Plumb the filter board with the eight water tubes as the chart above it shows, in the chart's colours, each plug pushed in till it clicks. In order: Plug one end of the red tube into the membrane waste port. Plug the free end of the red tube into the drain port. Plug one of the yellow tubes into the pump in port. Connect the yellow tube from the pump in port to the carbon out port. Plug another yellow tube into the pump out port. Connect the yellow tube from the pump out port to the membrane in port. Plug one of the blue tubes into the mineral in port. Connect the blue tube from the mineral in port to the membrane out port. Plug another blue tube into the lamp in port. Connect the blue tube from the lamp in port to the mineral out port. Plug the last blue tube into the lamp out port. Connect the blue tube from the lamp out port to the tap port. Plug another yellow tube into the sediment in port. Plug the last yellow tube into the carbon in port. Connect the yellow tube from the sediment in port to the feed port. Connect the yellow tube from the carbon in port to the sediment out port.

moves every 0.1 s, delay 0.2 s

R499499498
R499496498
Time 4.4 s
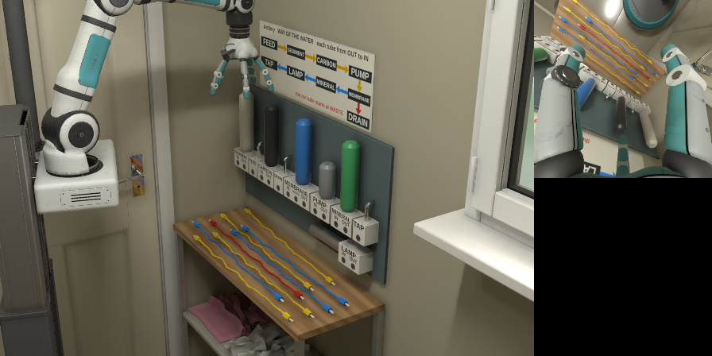C522 R485644789500600500480500598158t500410647i585472647m553573647r447573647l415472647e406566726

R499489498e500491501
R499481499e500482501
R499476499e500478501
R499475498e500479500
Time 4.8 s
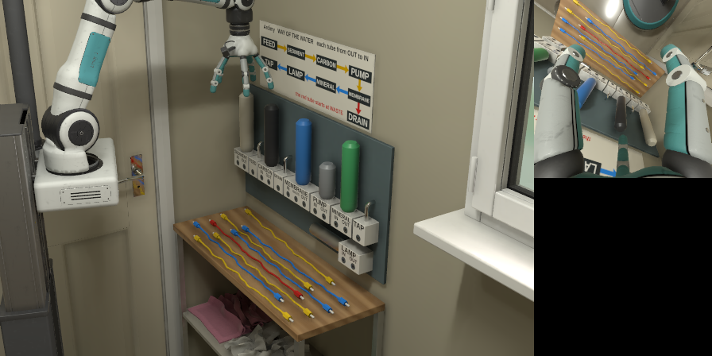C522 R486641789500600500480500598158t500410647i585472647m553573647r447573647l415472647e406565726

R499476498e500479500
R499482498e501479501
Re501487501
R499498499
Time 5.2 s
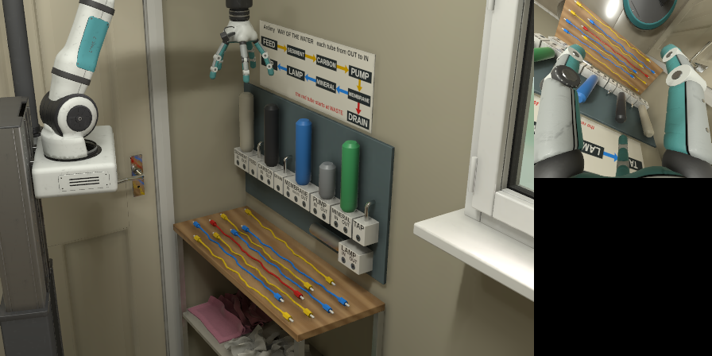C522 R486631789500600500480500598158t500410647i585472647m553573647r447573647l415472647e406556726

hold
hold
hold
hold
B505502508
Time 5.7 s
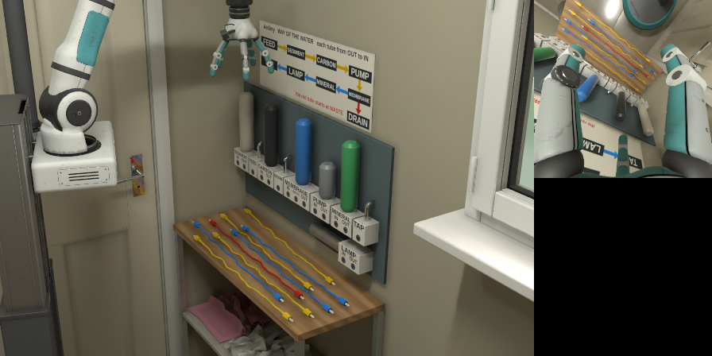C522 R486630789500600500480500598158t500410647i585472647m553573647r447573647l415472647e406552727

B515505523
B526508540
B534512554
B539514562
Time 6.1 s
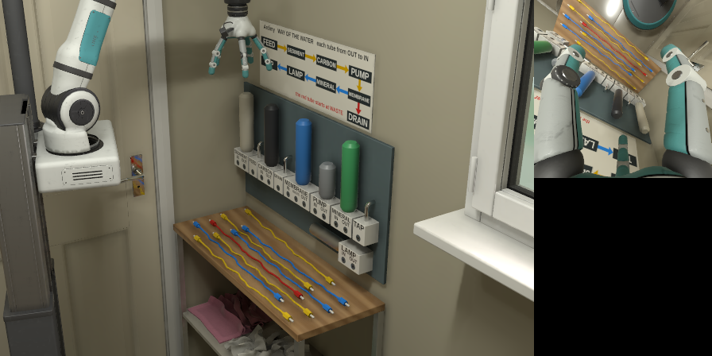C522 R484629796500600500475500597158t500410647i585472647m553573647r447573647l415472647e408552729

B541515565
B539514562
B533512554
B525509541
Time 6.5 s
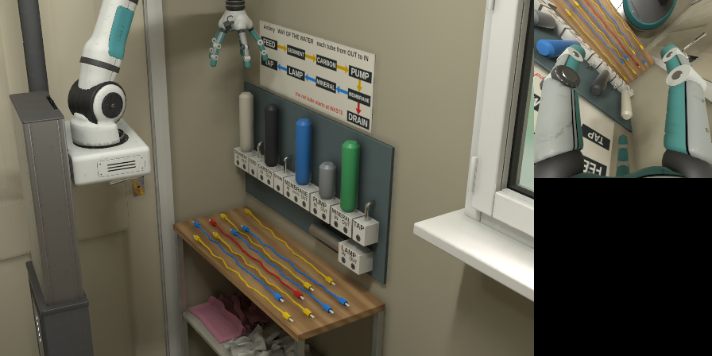C522 R480630831500600500456500590158t500410647i585472647m553573647r447573647l415472647e418552751

B514505524
hold
hold
hold
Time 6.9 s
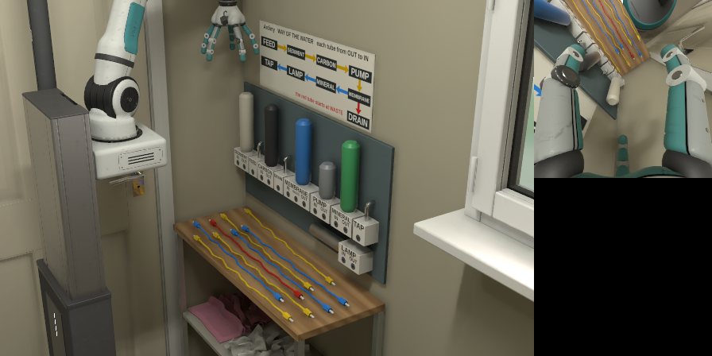C522 R475630844500600499449501586158t500410647i585472647m553573647r447573647l415472647e420552758

hold
hold
hold
hold
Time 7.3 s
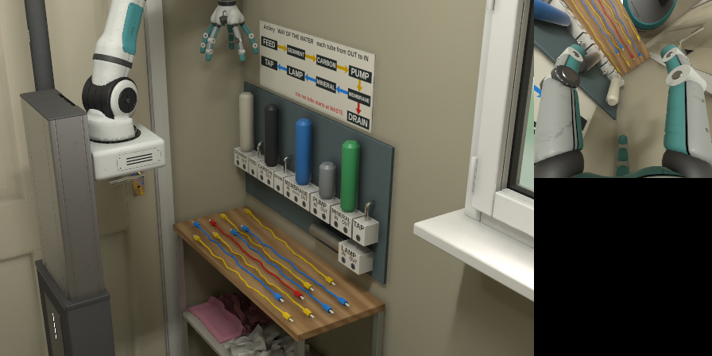C522 R475630843500600500449500586158t500410647i585472647m553573647r447573647l415472647e420552758

hold
R499504495502505500500t500503500i497501500m498498500r502498500l503501500
R499511493503511500500t500507500i494502500m496495500r504495500l506502500
R499517490505517500500t500509500i491503500m495492500r505492500l509503500
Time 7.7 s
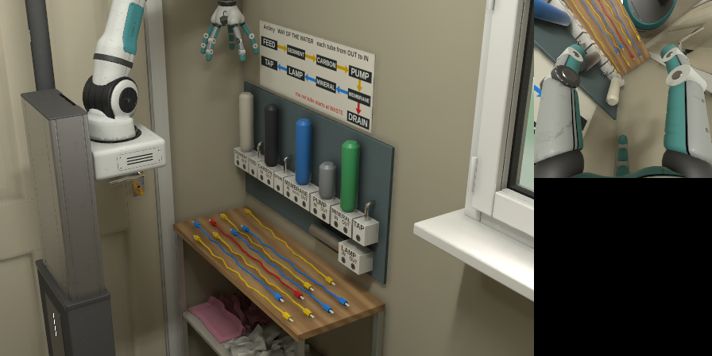C522 R475630843500600500450500586158t500410647i585472647m553573647r447573647l415472647e420552758

R499521488507522500500t500510500i490503500m494492500r506492500l510503500
R499526487508527500500t500509500i490503500m494491500r506491500l510503500
R499529486509530501500t500507500i490503500m494491500r506491500l510503500
R499531486509532502500t500505500i490504500m494491500r506491500l510503500
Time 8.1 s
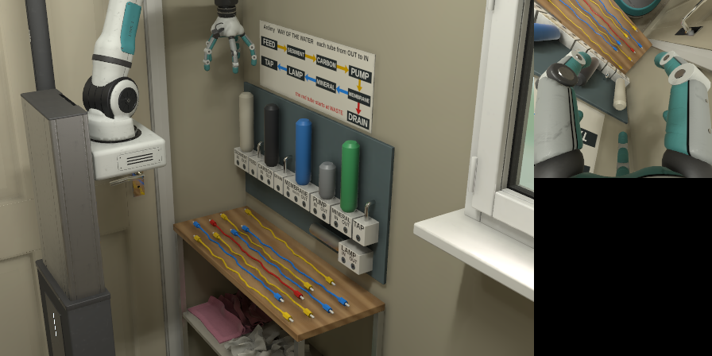C522 R475639840501600508476492597141t500422647i574476647m546563647r454563647l426476647e418550754

R499531487510532502500t500505500i490504500m494491500r506491500l510504500
R499531488509531502500t500506500i490504500m493491500r507491500l510504500
R500531488509531503500t500507500i489503500m493491500r507491500l510504500
R500532488509531504500t500508500i489503500m493491500r507491500l511503500
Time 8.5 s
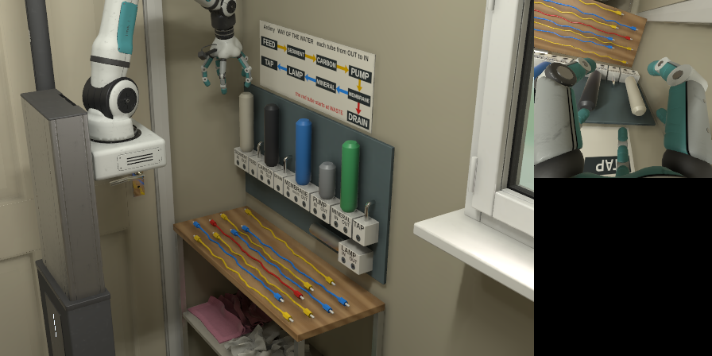C522 R475652835506598520522479595118t500429647i562480647m539553647r461553647l438480647e416549749

R500532488510532504500t500509500i489503500m493491500r507491500l511503500
R500532489510532504500t500509500i489504500m493491500r507491500l511503500
R500532489509531504500t500509500i489504500m493491500r507491500l511504500
R500532490509530504500t500509500i489504500m493490500r507490500l511504500
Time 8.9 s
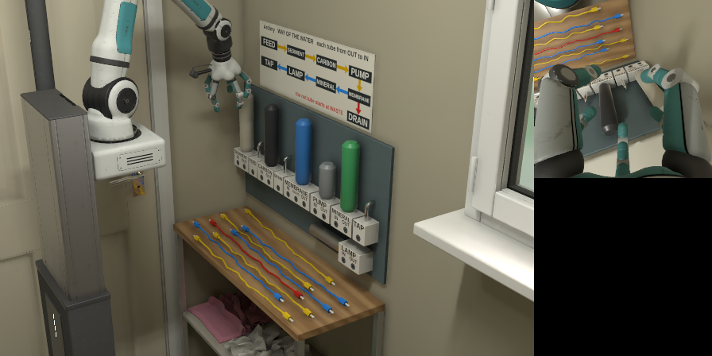C522 R475667831512595530564470570094t500439647i550484647m531542647r469542647l450484647e416548747

R500531490509529504500t500510500i489504500m493490500r507490500l512504500
R500528491508526504500t500510500i489503500m493490500r507490500l512504500
R500525492508523504500t500511500i488503500m493490500r507490500l512504500
R500523493507521503500t500511499i494502499m496495499r504495499l506502499
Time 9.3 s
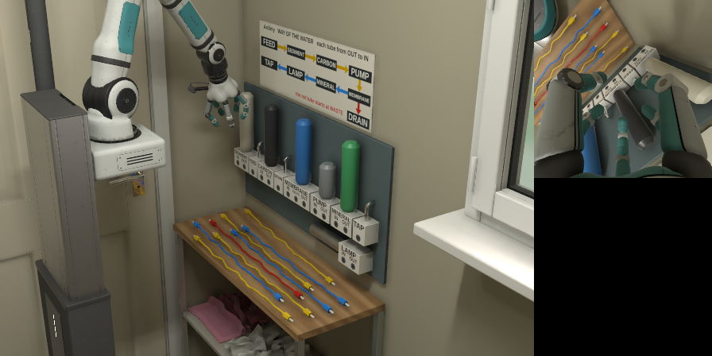C522 R476680828521592535589468532068t500451647i537488647m522531647r478531647l463488647e418549750

R500522493507520503500t500511499i495502499m497496499r503496499l505501499
R499521493507518503500t500511500
R499521493507518503500t500502499i495502498m497496498r503496498l505502498
R499521493507518503500t500511495i480506491m488483491r512483491l519507491
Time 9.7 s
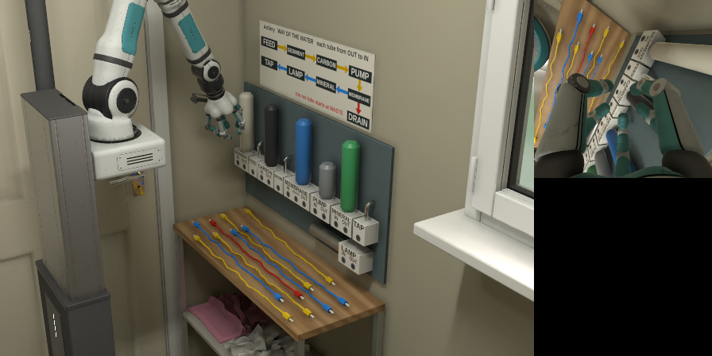C522 R476691826527589537596471499047t500465646i528491646m517524646r483524646l472491646e422552755

R500521493507518503500t500502500i500500501m500500501r500500501l500500501
R499524493508519503500
R499527492509521503500t500499502
R499531491511524503500t500501501
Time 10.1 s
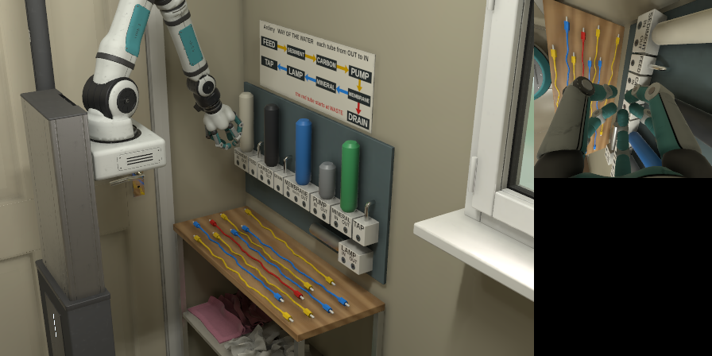C522 R476702823534586537592478466034t500471646i522493645m513519645r486519645l478493645e427556764

R499535490513527503500
R498539490514528503500l499500500
R498541489516529503500
R497543488517528502500
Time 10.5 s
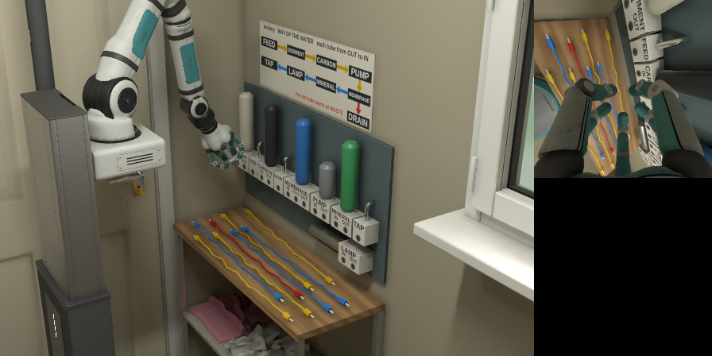C522 R476715820544582537576489435039t500472647i526492647m516522647r484522647l474491647e432563773

R496542488518526500500
R497535490516521500500
R497527492513516500500
R498518494510511499500
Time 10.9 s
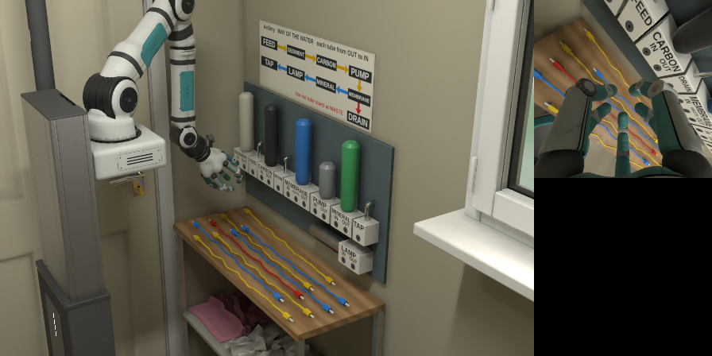C522 R475733816557574537544510411039t500472647i527492647m516522647r484522647l473492647e439582790

R498512495506506499500
R499507496503503500500
R500503498502502500500
hold
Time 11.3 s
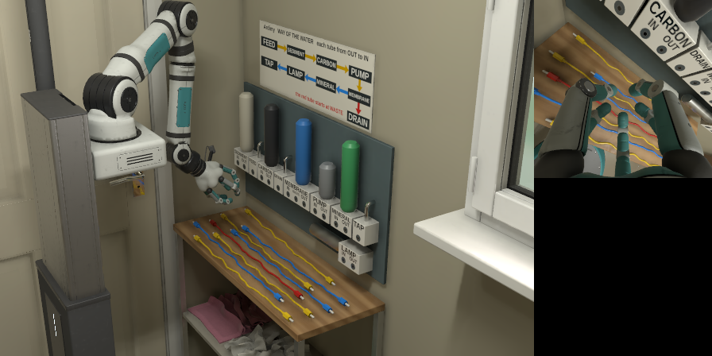C522 R475740814562569537532522408039t500472647i527492647m516522647r484522647l473492647e440595798

hold
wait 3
R499498498
hold
hold
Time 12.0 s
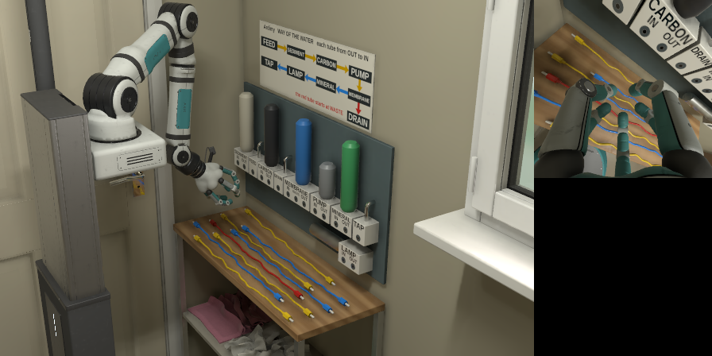C522 R475741814563568537530523407039t500472647i527492647m516522647r484522647l473492647e440597799

hold
R497499504497497500500
R494499511494493501500
R491503518489488502500
R490510521484482503500
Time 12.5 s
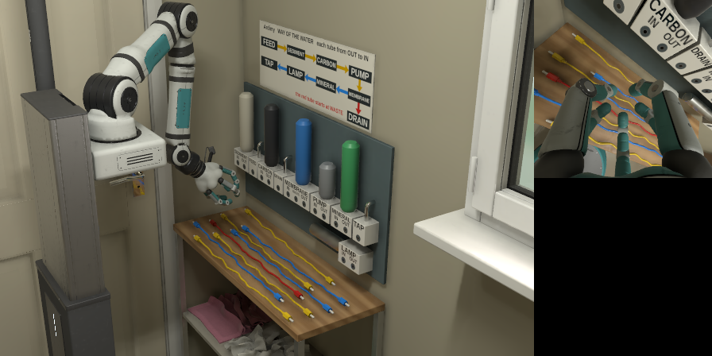C522 R474740816561570537533520408039t500472647i527492647m516522647r484522647l473492647e439595799

R489515525480477504500
R488519526478473505500
R488521527479470506500
R488522526481470507500
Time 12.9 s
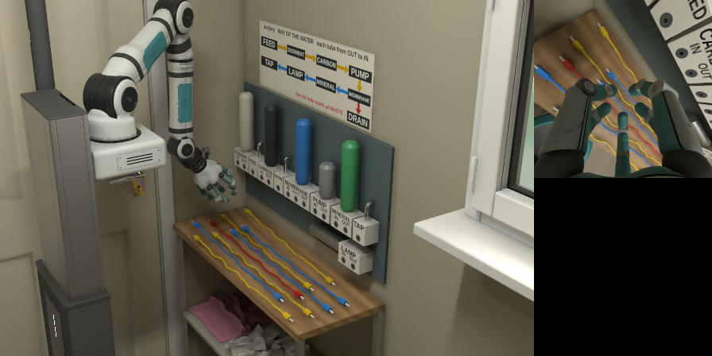C522 R469746826548581534558500418039t500472647i527492647m516522647r484522647l473492647e437594799

R489520524483471507500
R490519521486472507500
R492517518489475507500
R494516515491478506500
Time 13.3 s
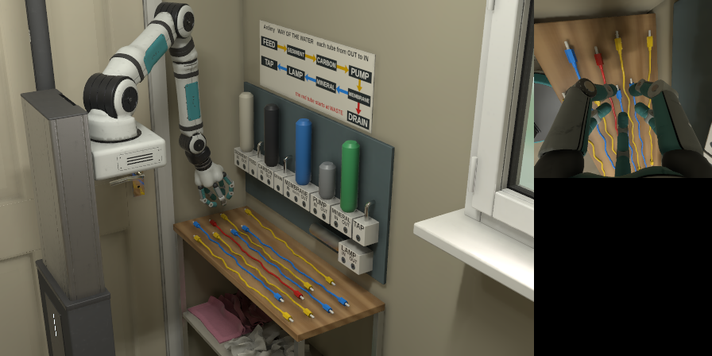C522 R464755836529592526585488448039t500472647i527492647m516522647r484522647l473492647e437597801

R494515514493480506500
R494515513494480506500
R495515512495480507500
R495515512495480507500
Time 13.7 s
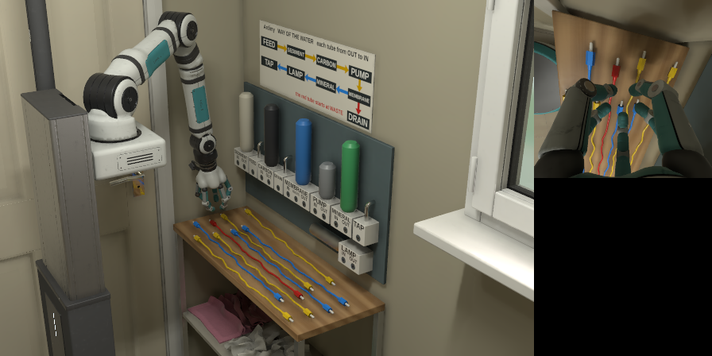C522 R461763843512597520598492481039t500472647i527492647m516522647r484522647l473492647e440605803

R496514510496482506500
R497513507498485505500
R498511504499491503500
R498509502500496502500
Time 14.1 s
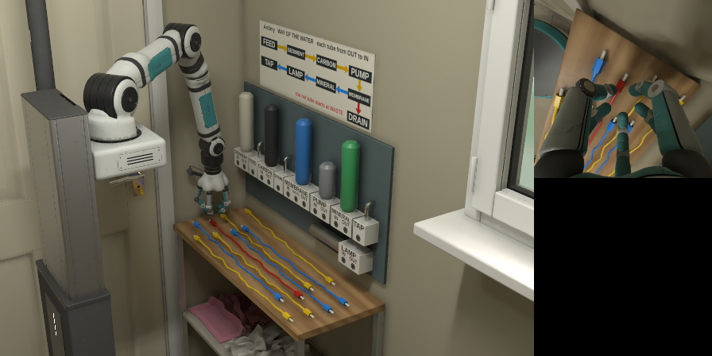C522 R459770848498599513599501510039t500472647i527492647m516522647r484522647l473492647e442614805

R498506501
R499503500500500500500
R500501500
hold
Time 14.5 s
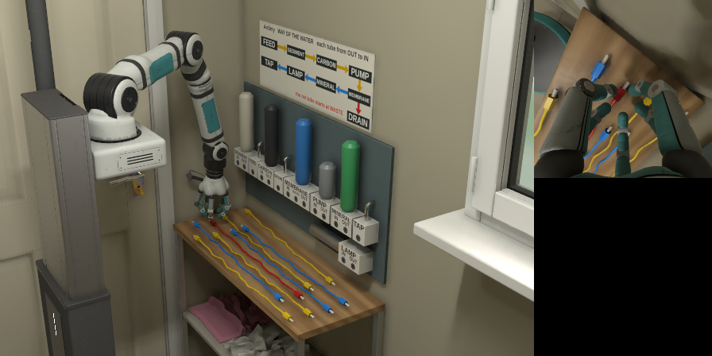C522 R458774850493599512598505519039t500472647i527492647m516522647r484522647l473492647e443619806

hold
hold
R498507495501505500500
R497515492501509500500
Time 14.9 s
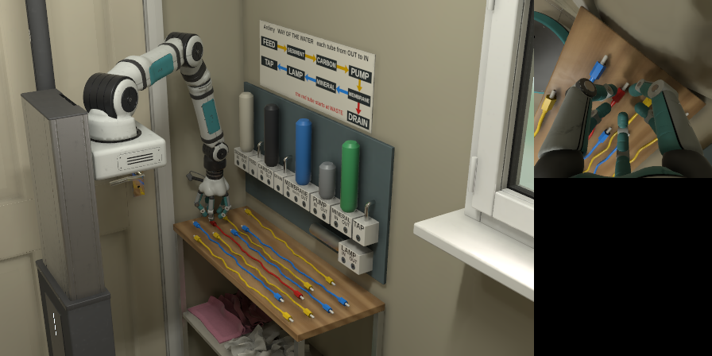C522 R458775850493599512598504519039t500472647i527492647m516522647r484522647l473492647e442620806

R498515493500507500500
R500510497
R500508498
R500506499
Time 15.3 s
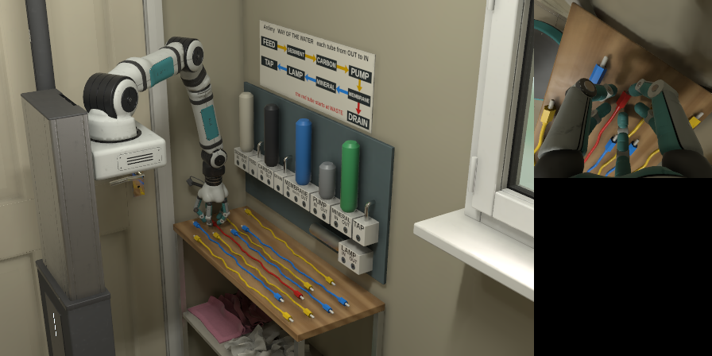C522 R457780849494599513599504510039t500472647i527492647m516522647r484522647l473492647e443623806

hold
R499502498r500501500
hold
hold
hold
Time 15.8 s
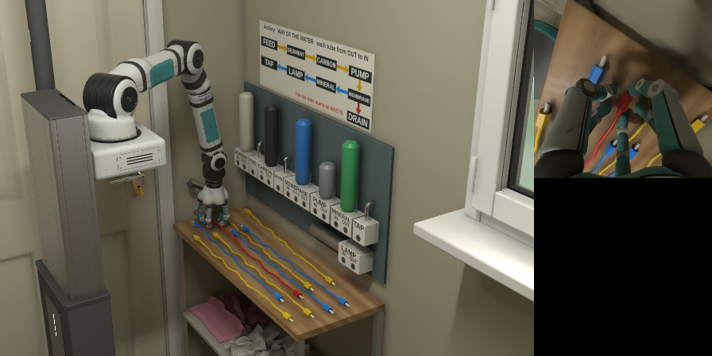C522 R457782849494599513599504510039t500472647i527491647m516522647r484522646l474492646e443626806

Rt500502500i497501500m498497500r501499500l502500500
Rt500505500i495502500m497495500r503496500l504501500
Rt500505500m497495500l504501500
Rt500505500i495502500m496495499r503496500l504502500
Rt500505500i495502500r503496500l505502500
Rt500504500i495502500r503496500
Ri494503500r501500500l504501500
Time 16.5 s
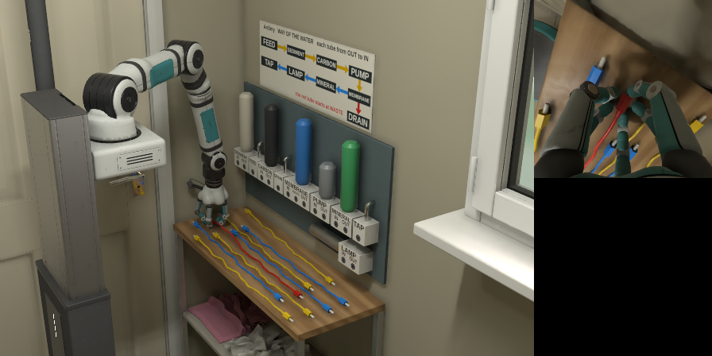C522 R457782849494599513599504511028t500478647i524492647m512517647r487518647l478493647e443626806

Rt500502498i494503497m498497498r503496497l504501498
Rt500507496i488505493m494491494r507490493l510503494
Rt500511494i482507489m490487491r511485490l516505490
Rt500512494i477508487m490486490r513482488l518506489
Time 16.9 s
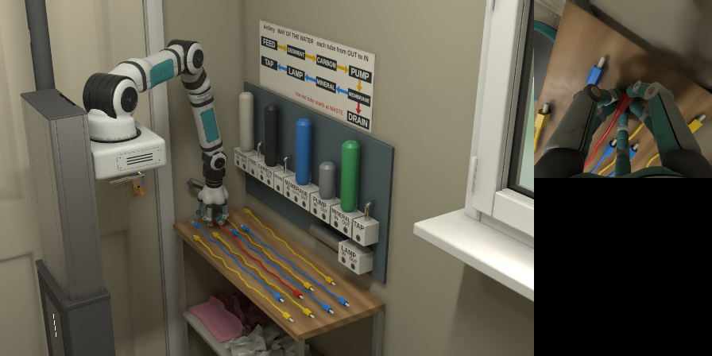C522 R457782849494599514599504510023t500482646i523492648m511515646r487518647l481494647e443625806

Rt500513492i472510483m487482486r516478483l523509484
Ri474509484m487484486
Rt500511493i476509486m488484487r515479484l520510486
R498502495t500516489i470511480m485479481r518474478l525512480
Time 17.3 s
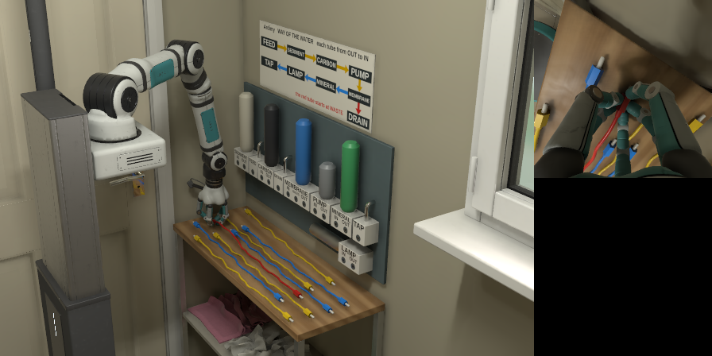C522 R458782849494599514599504510013t500487643i520492645m508510643r489515645l485493644e443626806

R498501495t500522483i463513470m480473471r523468467l533515470
R498498495i462513469m480473470r523467466l533515469
R498495495i463513470m480472469
R499491495i468511475l532515470
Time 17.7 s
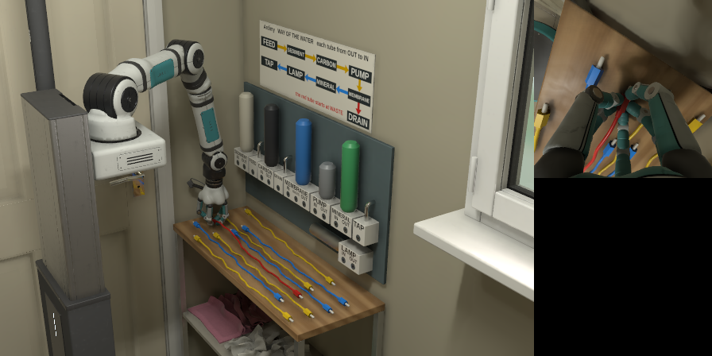C522 R458782849494599514599504510012t500488642i519493645m507510643r490515645l486494644e443625806

R500485497t500520485i471510476m481472470r516468469l529517471
R501477497t500515490i477508483m484477478r512472478l523516480
R501469496t500512492i481506486m486479481r509474481l520515483
R501460496i481506487l520516483
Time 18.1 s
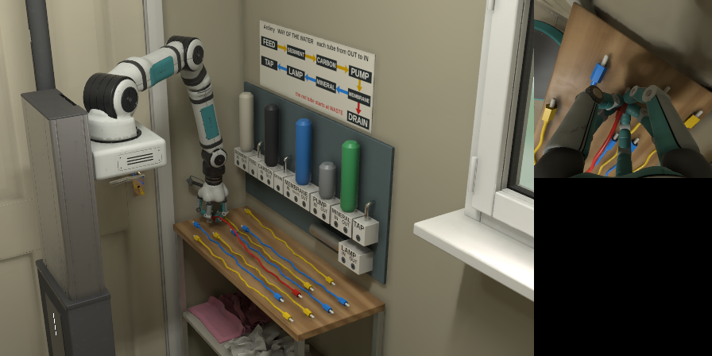C522 R457778848494599513599504510010t500489642i514495643m507510642r494514644l488493643e443621806

R501449496t500514491i480507486m485478480r510473480l521517482
R501442495t500515489i478508484m484477478r511471477l523518479
R501440495t500518487i474509480m482475474r513468473l526519475
R502440495t500521484i471510476m481472469r514466468l529521470
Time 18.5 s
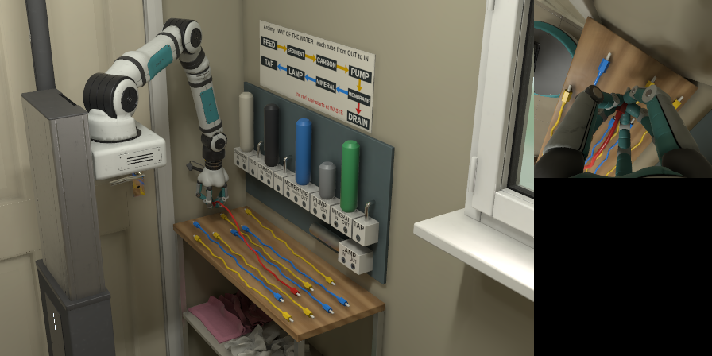C522 R458762847495599513599504510010t500488642i514495643m507510642r494514644l487493643e442606802

R502439496r515465468
R501439496
R501439496t500520485r514465467l529522470
R501439496
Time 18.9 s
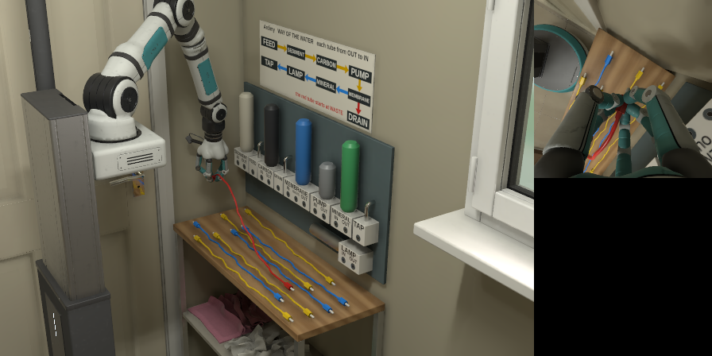C522 R459733846495599513599504510010t500489641i514495643m506510642r494514644l487493643e436580790

R501439497
R501440497i472509477m481471468r514464467l529523470
R501440498
R500439498
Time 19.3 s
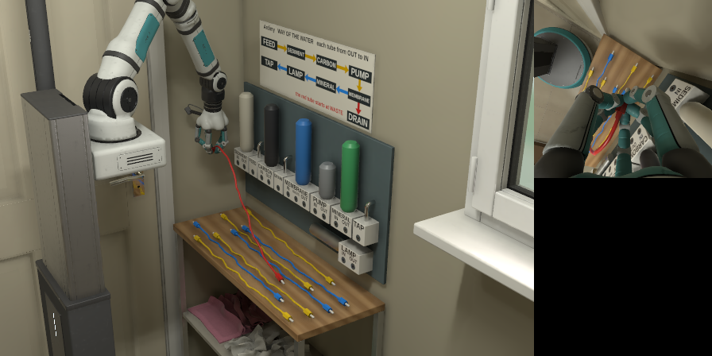C522 R459710845495599513599504510010t500489641i514495643m506510642r494514644l487493643e431568780

R499439497i473509478r513463466l529524469
R498439497501501499500
R496439496505503496500
R492441493510504493500
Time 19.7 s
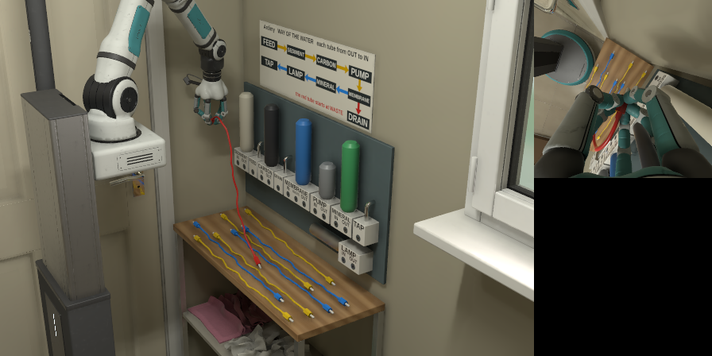C522 R459684844495599513599504510009t500489641i514495643m506510642r493514644l487494643e423557767

R487444490515504491500r513462465l529525468
R483450487517504491500
R473463481516503492500i474509479m482470468r512462465l528526469
R464481477514502494500
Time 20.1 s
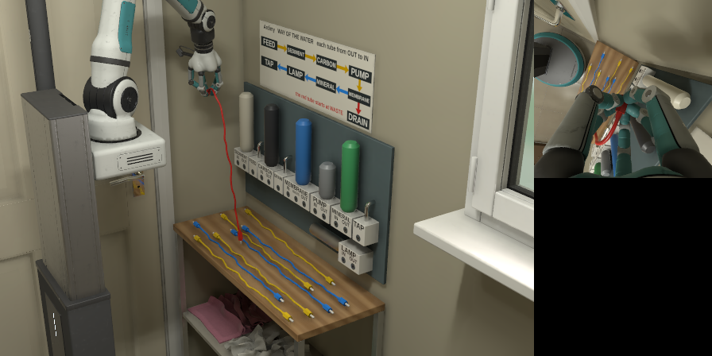C522 R456659842505596527600493505009t500489641i514495643m506510642r493514644l487494643e411548747

R466512479508502498500
R475539484502503501500i474509480r512461464l527527470
R487555490498504503500
R495558493497506503500
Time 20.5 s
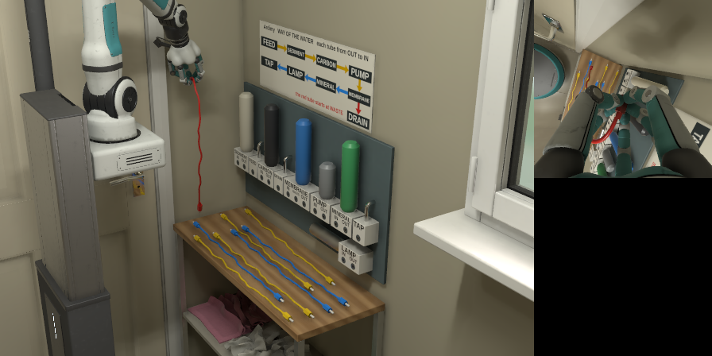C522 R443651834515588545599484499009t500489641i514495643m506510642r493514644l487494643e400545726

R500559493496507503500
R504558491497508504500
R509557488498510504500i475509481m482470467r511461464l526528470
R513555485498511503500
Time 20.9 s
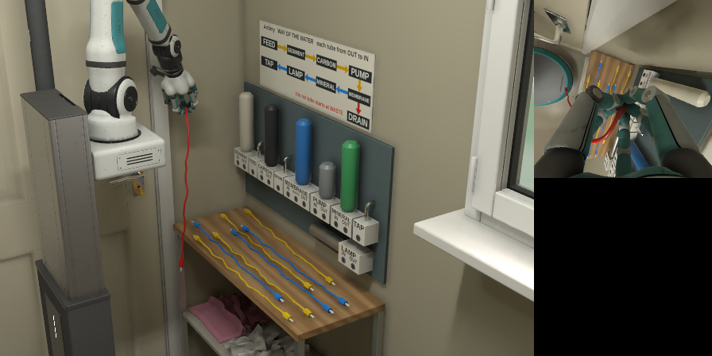C522 R440676831515590540599488491009t500489641i514495644m506510642r493514644l487494643e405546740

R518552481499513503500
R524548476500515503500t500519486i476509481r510461465
R530541469501517502500
R535534464502519501500r509460464l526529469
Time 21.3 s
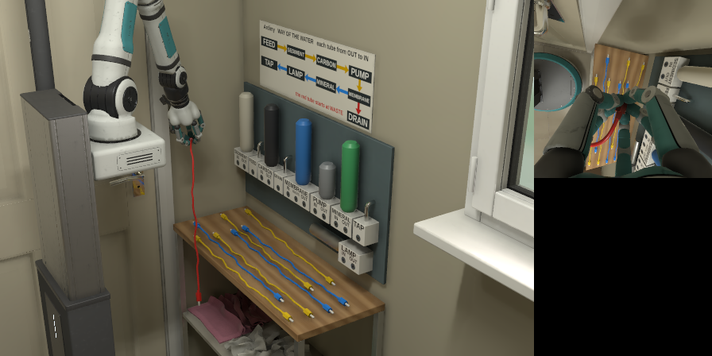C522 R445700826516592535597493475009t500489641i513495644m506510642r493514644l487494643e415552761

R539527461504521500500
R540521459506523500500i477508482l525530469
R541516458507524499500
R542512458507524498500
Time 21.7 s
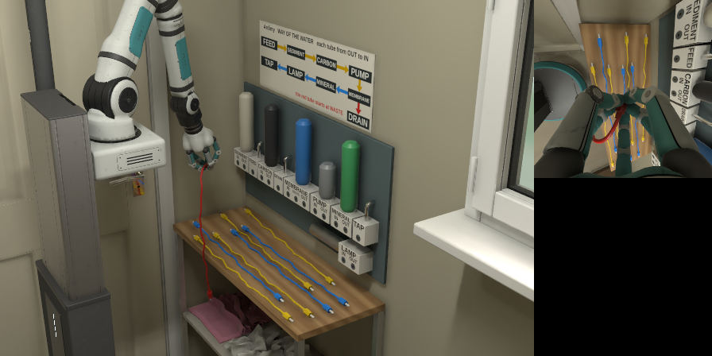C522 R459716812523592533586497449009t500489641i513495644m506510642r493514644l487494643e430560770

R543510459508524497500
R544509460509524497500
R547510462510524496500
R549511467511522494500i478508483m483470466r509460464l525531469
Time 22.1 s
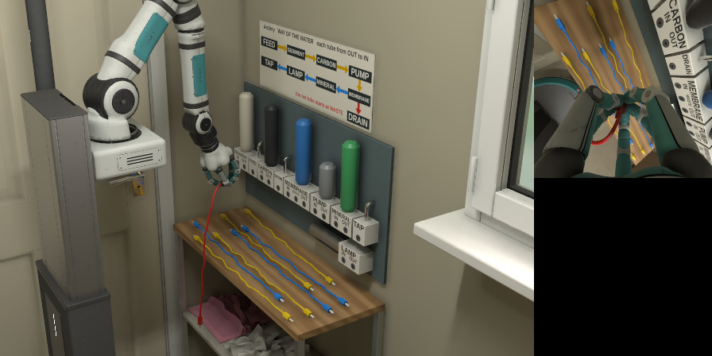C522 R477723795535588533563503423009t500489642i513495644m506510642r493514644l486494643e446567766

R551515478512519493500
R551518490512516492500
R543516501510510493500t500519487l524532469
R532511508507505494500
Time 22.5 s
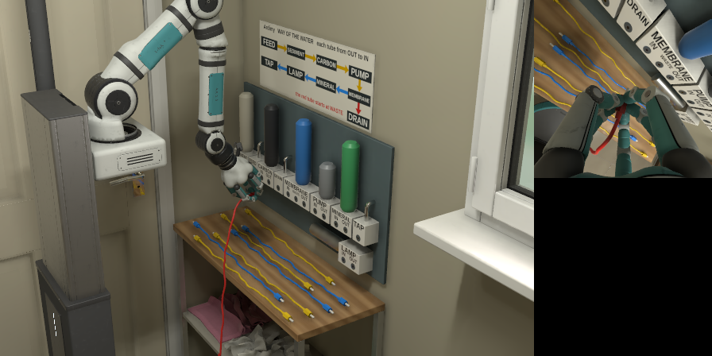C522 R497728781551579533537515408009t500489642i513495644m506510642r493514644l486494643e462577759

R522505509504502496500
R514502507i479508484l524533468
R508500504
R503500502
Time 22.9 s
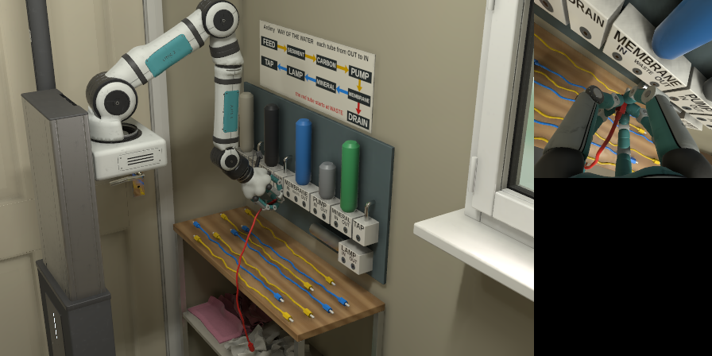C522 R513734783561571536529522407009t500489642i513495644m506509642r493514644l486494643e471588759

R501500500
hold
R500499499
hold
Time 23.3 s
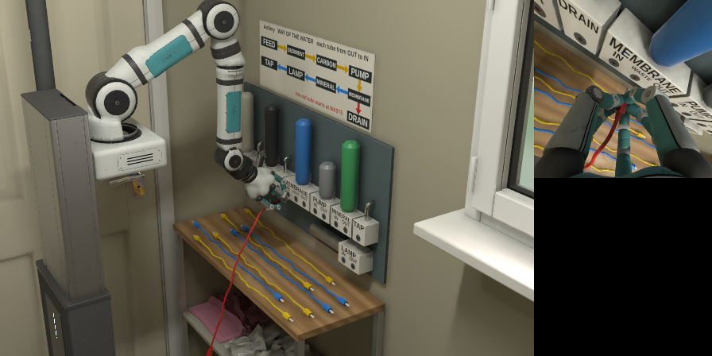C522 R515734785561571536529522407009t500489642i513495644m506509642r493514644l486494643e471588760

hold
Ri479507485m482470466
hold
hold
